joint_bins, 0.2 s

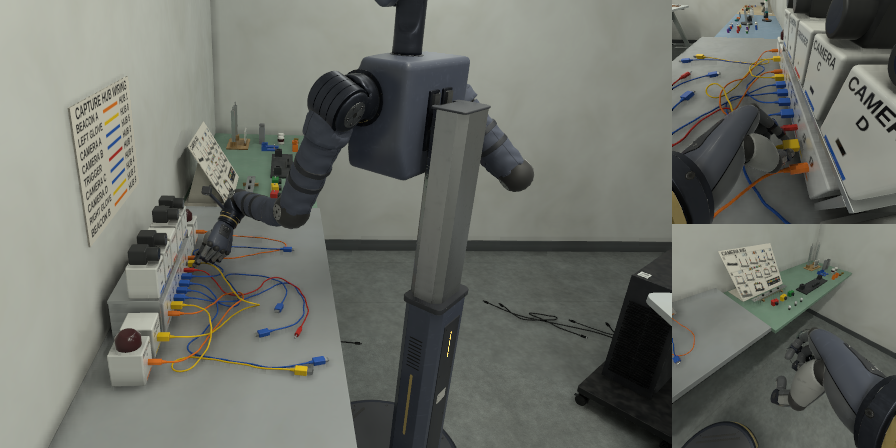R joints -46 13 51 137 71 -67 9, 264 -371 240, 19 49 -85, 93 -36 0, 17, tips 17 24 106, 17 69 108, 6 43 74, -10 40 66, -21 39 60. L joints 22 -1 -16 58 -40 -105 170, 499 307 43, 37 51 -78, 81 -59 0, 0, tips 14 -35 124, 16 -59 126, 6 -40 64, -10 -38 60, -20 -38 54. Torso joints 908. Base. Camera -666 1125 776, 57 -72 -40, -77 -64 5

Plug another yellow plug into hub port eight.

128 128 128 128 127 128 129 46 128 128 128 128 128 128 128 128 128 128 128 128 128 128 128 133 127 130 120 129 129 130 0 128 128 128 128 128 128 128 128 128 128 128 128 128 128 128 128 128 128 128
